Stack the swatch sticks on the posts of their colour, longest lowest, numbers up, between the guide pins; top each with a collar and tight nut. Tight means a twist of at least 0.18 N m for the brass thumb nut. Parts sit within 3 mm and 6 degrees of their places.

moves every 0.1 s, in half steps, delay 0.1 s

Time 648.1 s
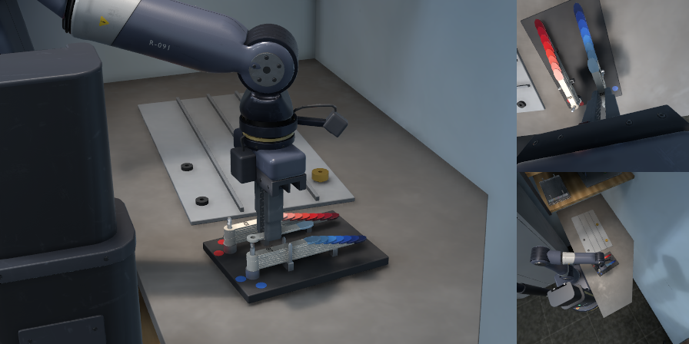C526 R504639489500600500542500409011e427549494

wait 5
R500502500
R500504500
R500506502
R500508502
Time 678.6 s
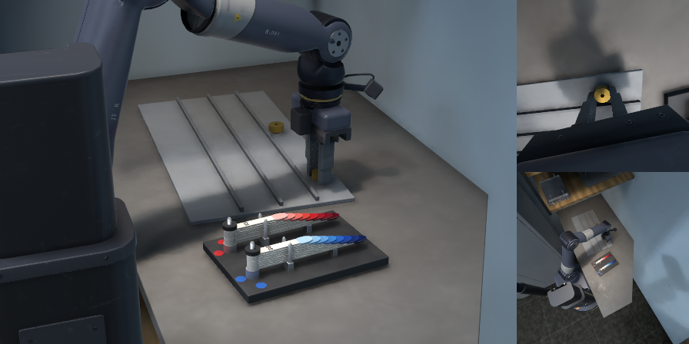C526 R527654560500600500542500409026e464558517

hold
R500488500
R498476498
R492460488
R487452477
R475460458
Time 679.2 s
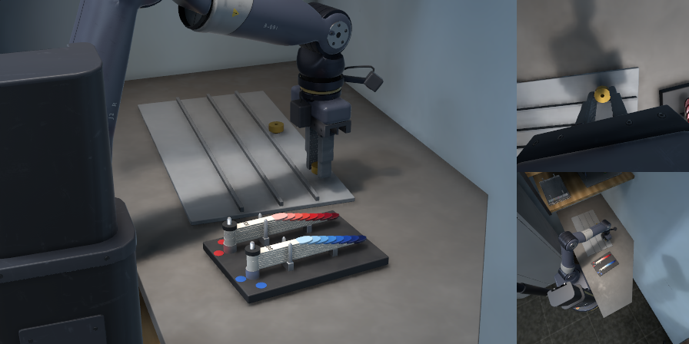C526 R527649559500600500542500409026e462557516

R462472440
R453478424
R449482415
R448484413
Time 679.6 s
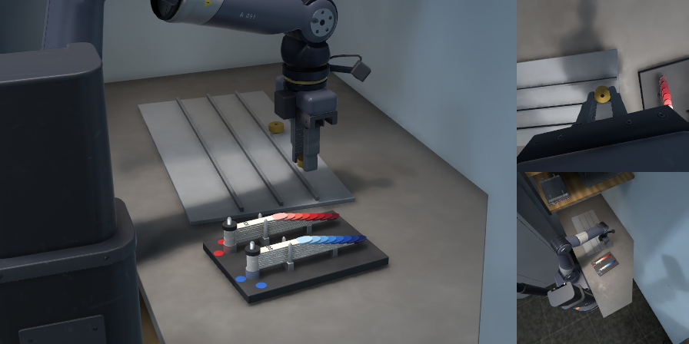C526 R519643547500600501542501409026e452552507

R445484414
R447482415
R447478415
R449480417
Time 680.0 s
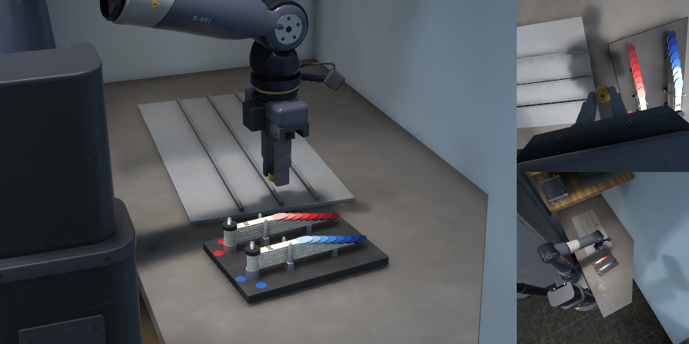C526 R507639528500600501542501409026e436549496

R452484420
R459492427
R462498438
R470504450
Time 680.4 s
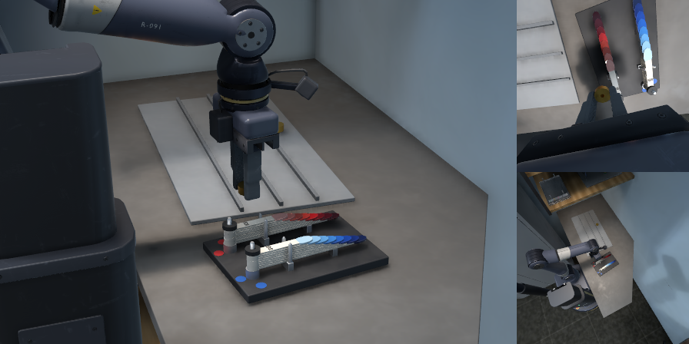C526 R497636511500600501542501409026e420550491

R478508462
R488510479
R496510491
R498506498
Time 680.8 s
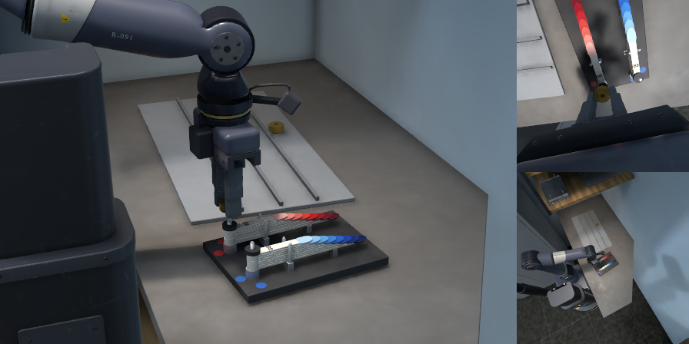C526 R491638503500600501542501409026e413551491

hold
hold
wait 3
R502500502
hold
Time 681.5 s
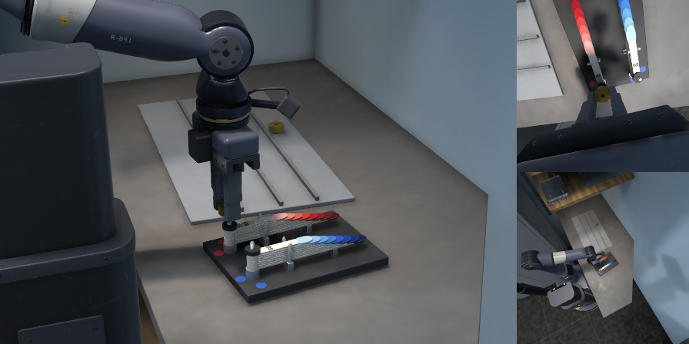C526 R491638503500600500542500409026e413551491

hold
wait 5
R502504500
R502508502
R500510502
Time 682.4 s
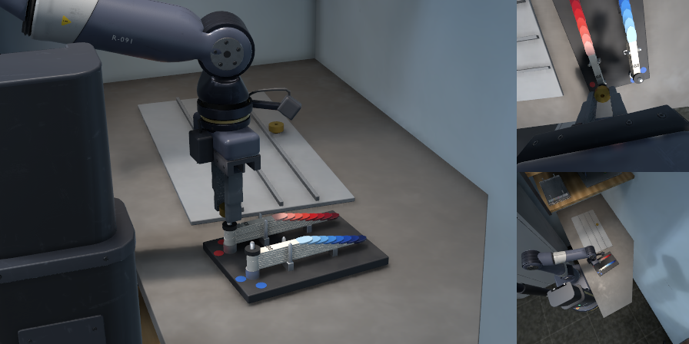C526 R491639503500600500542500409026e414550492

R500510500
R500510500
R500510500
R500500500
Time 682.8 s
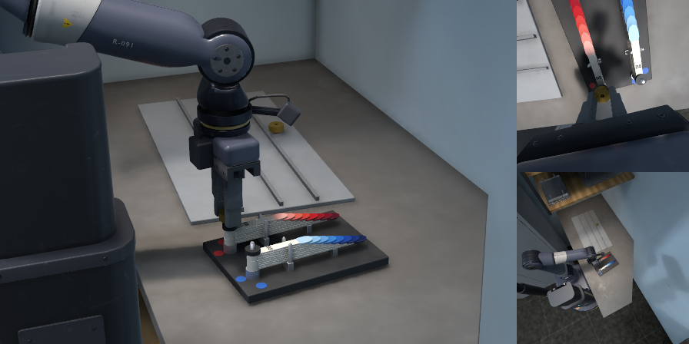C526 R491641503500600500542500409025e414550492

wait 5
R502500500500500500510
hold
hold
hold
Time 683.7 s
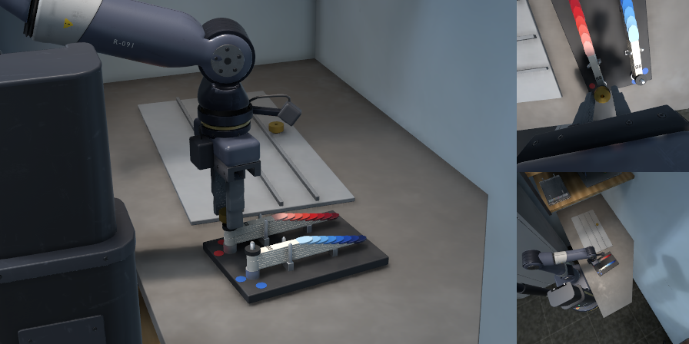C526 R491641503500600500542501409035e415550492

R500500502498490500500
R500500502500456500500
R500500500500422500500
R500500500500406500500
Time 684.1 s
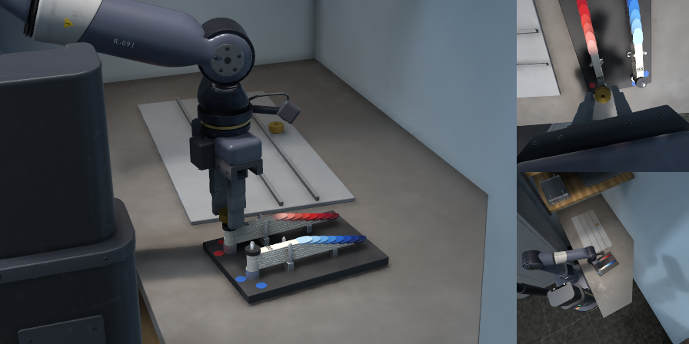C526 R491641503500600500554500416035e415550492

R500500500500402500500
R500498500500404500500
R500498500500404500500
R500500500500404500500
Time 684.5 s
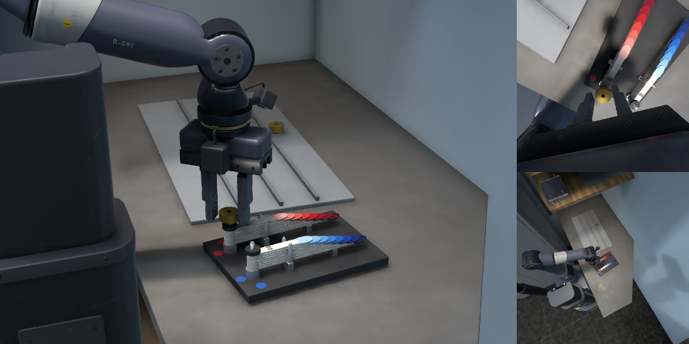C526 R491641503500600500596500472035e414550492

R500500500500404500500
R500500502500404500500
R502500502500404500500
R502500500500404500500
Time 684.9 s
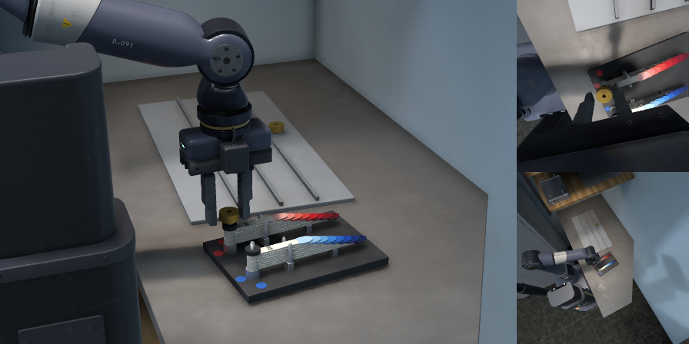C526 R491641503500600500590500543035e414550492

R500500500500410500500
R500500500500426500500
R500500500500448500500
R500500500500472500500
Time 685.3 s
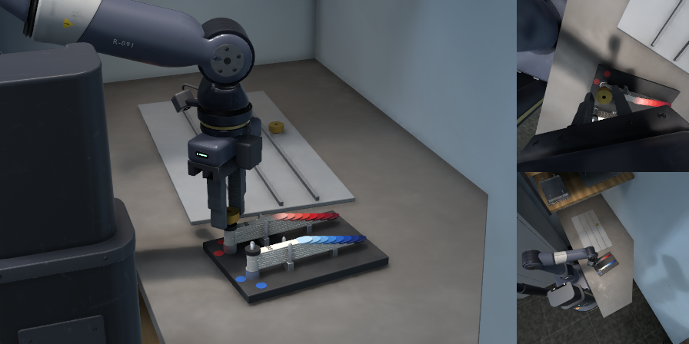C526 R491641503500600500545500589035e414550492

hold
hold
hold
R502500502
R503500503500500500486
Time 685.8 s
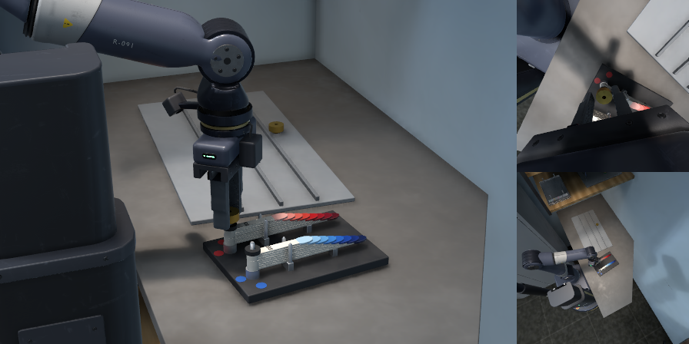C526 R491641503500600500534500594035e414550492

R503500503
hold
hold
hold
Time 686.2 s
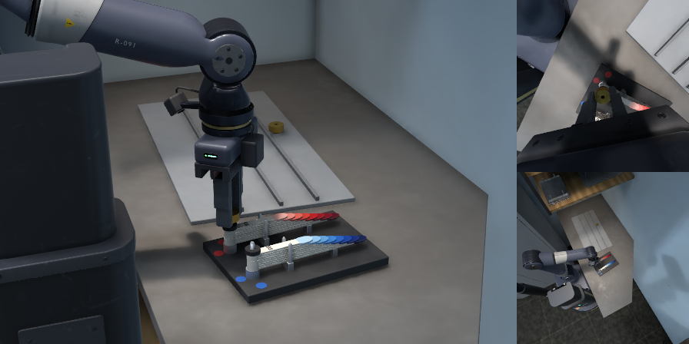C526 R492641503500600500534500594026e415550492

R500500502500502500493
R500500502500508500504
R500500502500542500500
R500500500500580500500
R500500500500598500500
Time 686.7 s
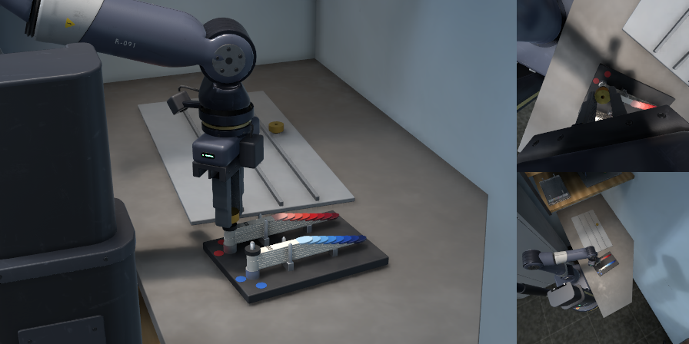C526 R492641503500600500547500588025e415550492

R500500502498602500500
R500500502498602500500
R500500502500602500500
R500500502500602500500
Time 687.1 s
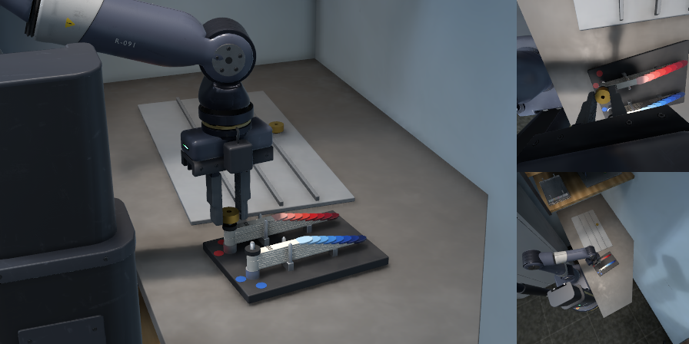C526 R492641503500600500594500533025e415550492

R500500502500602500500
R500500502500602498500
R500500502500602498500
R500500502500600500500
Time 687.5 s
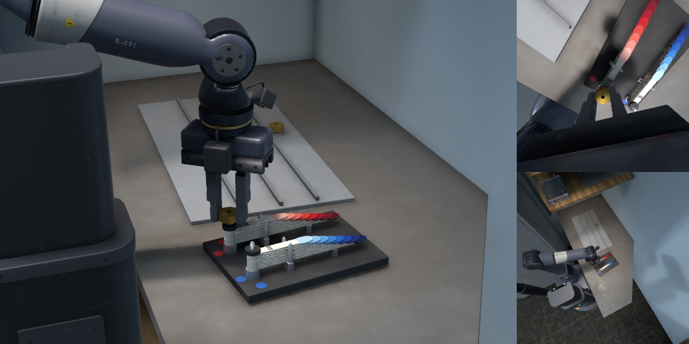C526 R492641503500600500591500459025e415550492

R500500502500602500500
R500500502500602500500
R500500502500602500500
R500500502500600498500
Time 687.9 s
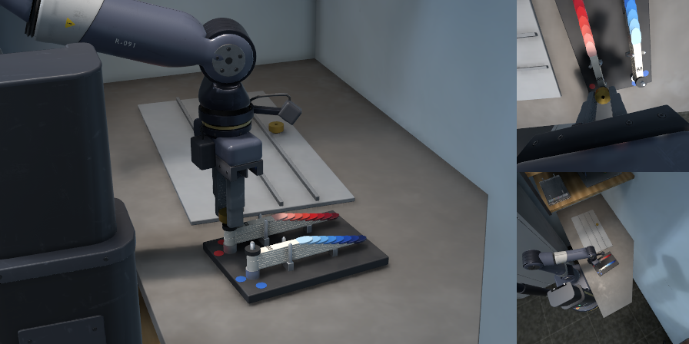C526 R492641503500600500537500407025e415550492

R500500502500600498500
R500500502500602500500
R500500502500602500500
R500500502500602500500
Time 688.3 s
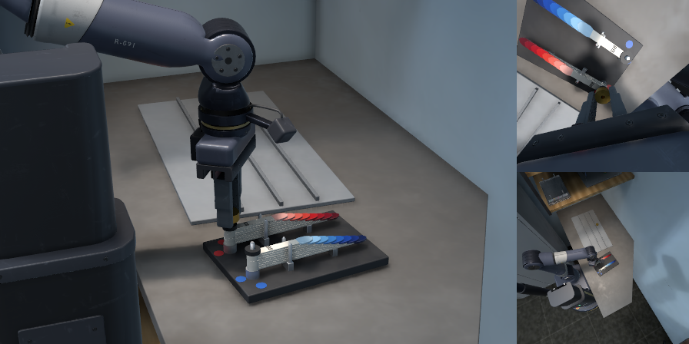C526 R492641503500600500463500407025e415550492

R500500502500602500500
R500500502500602498500
R500500502500602498500
R500498502500600500500
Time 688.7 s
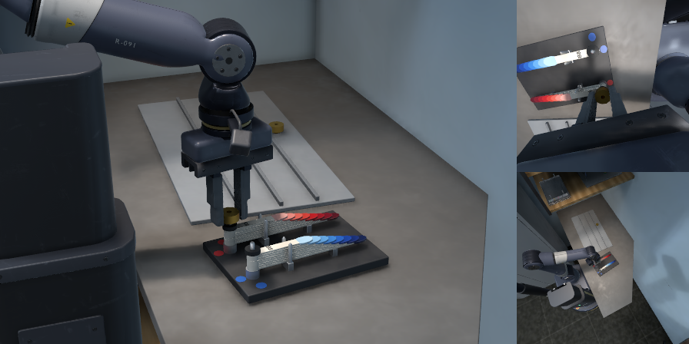C526 R492641503500600500409500459025e415550492

R500498502500600500500
R500498502500602498500
R500498502500602498500
R500498502500602498500
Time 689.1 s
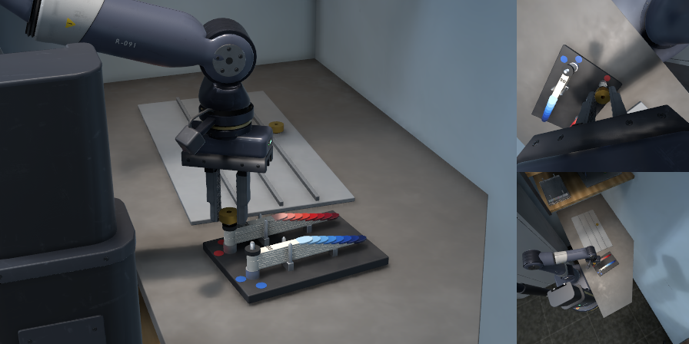C526 R492641503500600500406500533025e415550492

R500498500500598500500
R500498500500580500500
R500498502500558500500
R500498502500532500500
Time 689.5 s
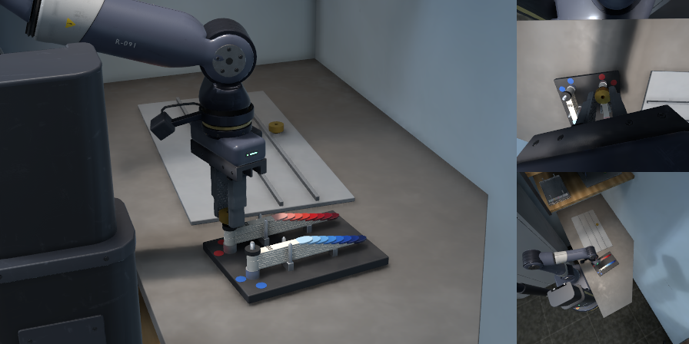C526 R492641503500600500449500586025e415550492

hold
hold
R500498502500498500510
hold
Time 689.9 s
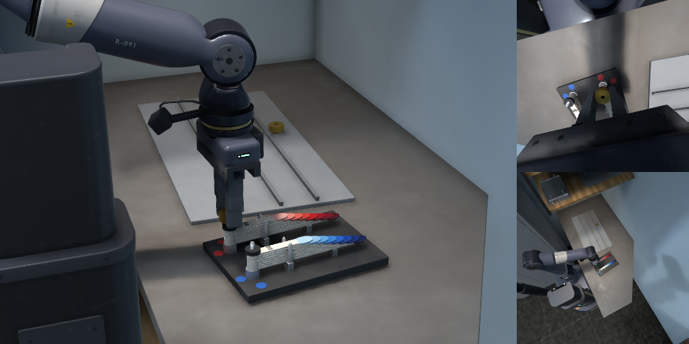C526 R492641503500600500462500593025e415550492

hold
R500500500500500500500
R500500500500494500500
R500500500500456500500
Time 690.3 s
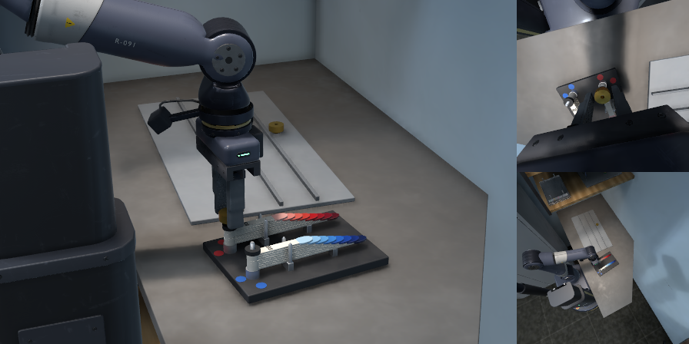C526 R492641503500600500461500592035e415550492

R502500500500414500500
R502500500500394500500
R500500500500392500500
R500500500500392500500
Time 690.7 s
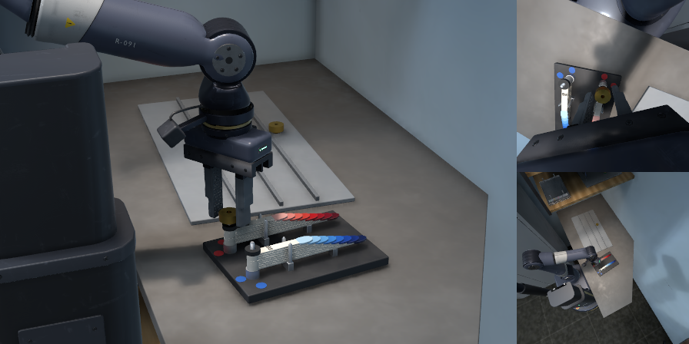C526 R492641503500600500414500551035e415550492

R500500500500394500500
R500500500500392500500
R500500502500392500500
R500500502500392502500
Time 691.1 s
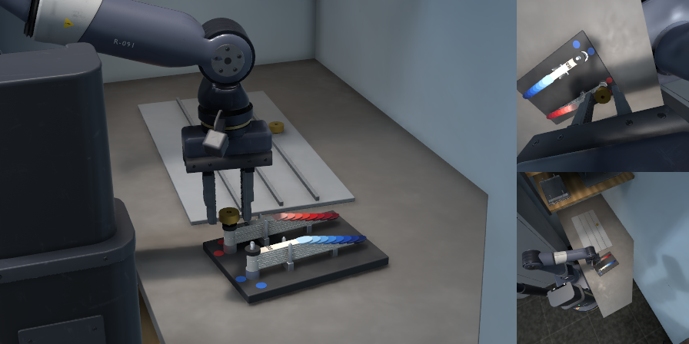C526 R492641503500600500404500473035e415550492

R500500500500392502500
R500500500500392500500
R500500500500392500500
R500500500500392500500
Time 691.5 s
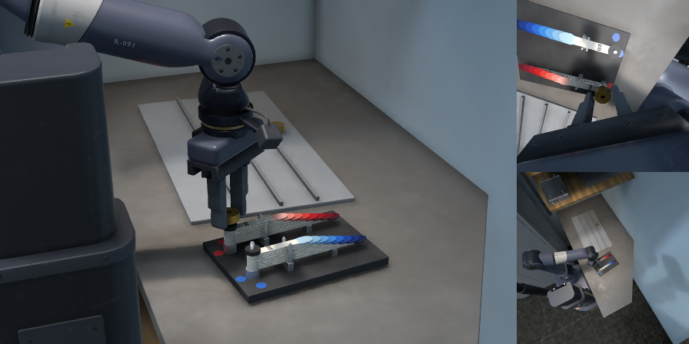C526 R492641503500600500453500412035e415550492

R502500500500392500500
R502500502500394500500
R500500502500390500500
R500498500500390500500
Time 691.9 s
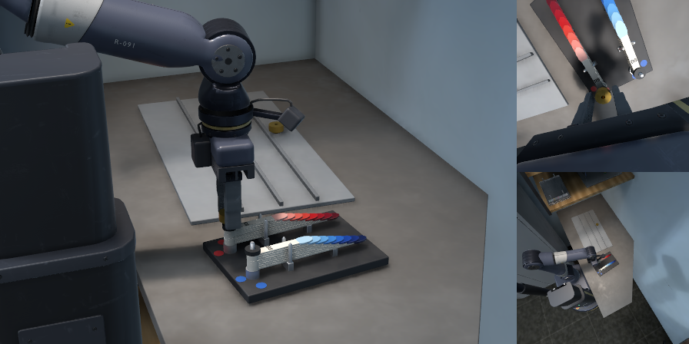C526 R492641503500600500532500405035e415550492

R500498500498392500500
R500500500498394500500
R500500500500392502500
R500500500500392502500
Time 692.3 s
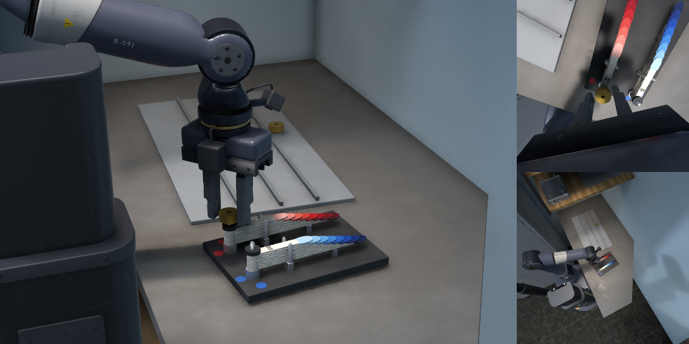C526 R492641503500600500591500458035e415550491

R500500500500392500500
R500500502500392500500
R500500502500390500500
R502500500500392500500
